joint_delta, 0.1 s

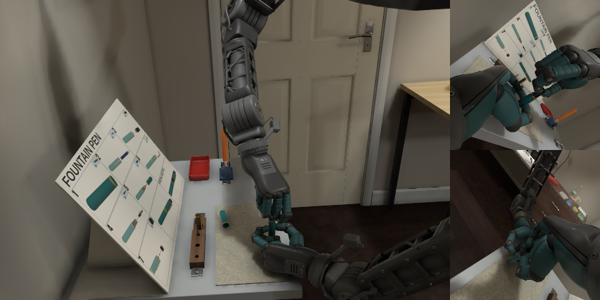R joints 44 34 -105 105 61 -36 -43, 220 0 77, 6 1 -100, -42 91 -2, 12, tips 17 28 106, 17 66 107, 6 43 74, -10 40 66. L joints -19 12 -40 58 -3 54 89, 221 -12 45, 17 -99 0, -99 -17 1, 3, tips 18 -33 107, 19 -58 108, 6 -45 63, -10 -43 56. Torso joints 575. Base. Camera 309 643 559, 0 -90 -44, -100 3 -6

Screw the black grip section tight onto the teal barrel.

R579417447431716399193501t500499500i500500500m500500500r500500500 L500501500500500501501497t500494497i501504498m500500500r500500500 B500500500
